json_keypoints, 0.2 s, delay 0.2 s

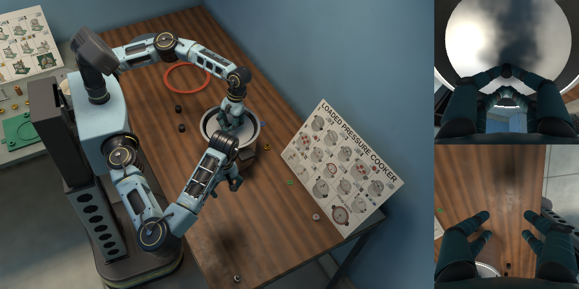R 347 -354 227, 0 0 -100, -100 0 0, 53, tips 19 -34 131, 19 35 131, -19 35 131, -19 -34 131. L 474 -81 176, -21 -11 -97, 59 -81 -4, 11, tips 19 13 129, 19 -14 130, -19 -5 130, -19 4 129. Base. Camera 97 -966 1282, 22 58 -78, 94 -35 0
{"right": {"points": [346.6, -353.8, 347.3, 383.0, -354.0, 227.3, 310.4, -353.9, 227.2], "thumb": [18.6, -34.3, 131.3], "index": [18.6, 34.6, 131.4], "middle": [-18.6, 34.5, 131.3], "ring": [-18.6, -34.2, 131.3]}, "left": {"points": [499.2, -67.4, 292.7, 482.7, -93.1, 175.7, 464.7, -68.4, 176.8], "thumb": [18.9, 13.0, 129.4], "index": [18.6, -13.7, 130.3], "middle": [-18.6, -4.8, 129.9], "ring": [-18.6, 4.4, 129.5]}, "base": [0.0, 0.0, 0.000]}

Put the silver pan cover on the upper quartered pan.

{"right": {"points": [346.7, -353.8, 347.2, 383.2, -354.1, 227.2, 310.5, -354.0, 227.1], "index": [18.6, 34.7, 131.3], "middle": [-18.6, 34.1, 131.2], "ring": [-18.6, -34.1, 131.3]}, "left": {"points": [499.3, -66.9, 295.7, 487.1, -98.4, 178.3, 460.7, -62.0, 179.9], "thumb": [18.9, 22.9, 129.9], "index": [18.6, -23.1, 130.7], "middle": [-18.6, -16.7, 130.3], "ring": [-18.6, 16.2, 130.1]}}
